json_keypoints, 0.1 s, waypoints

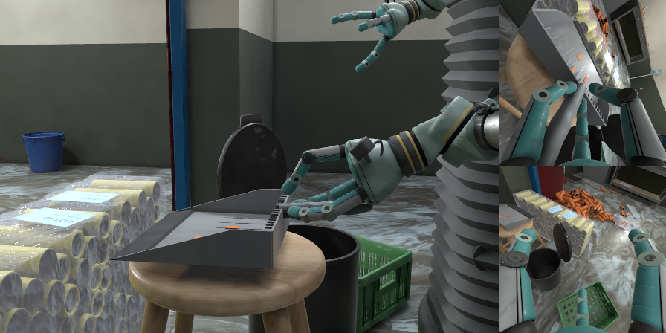R 408 -401 795, 84 35 -42, 25 -93 -27, 142, tips 0 -82 147, 71 41 147, -71 41 147. L 497 228 535, 90 1 -43, 43 0 90, 22, tips 0 19 147, 18 -10 148, -15 -11 148. Camera 447 928 722, 17 -97 -19, -99 -17 0
{"right": {"points": [307.6, -442.9, 845.3, 388.1, -325.9, 817.0, 428.7, -476.7, 773.5], "thumb": [0.0, -81.8, 146.7], "index": [70.7, 40.8, 146.7], "middle": [-70.7, 40.8, 146.7]}, "left": {"points": [388.9, 227.7, 587.1, 506.2, 228.6, 554.0, 487.8, 228.4, 515.9], "thumb": [0.0, 19.3, 146.7], "index": [17.5, -9.7, 148.4], "middle": [-14.8, -10.6, 148.1]}}

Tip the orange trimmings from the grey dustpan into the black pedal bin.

{"right": {"points": [307.6, -442.7, 845.3, 388.2, -325.7, 817.0, 428.8, -476.5, 773.6]}, "left": {"points": [389.0, 228.3, 590.2, 503.0, 229.3, 550.3, 491.3, 229.2, 526.0], "thumb": [0.0, 20.2, 146.8], "index": [-1.0, -4.9, 140.0], "middle": [4.2, -6.1, 138.9]}}
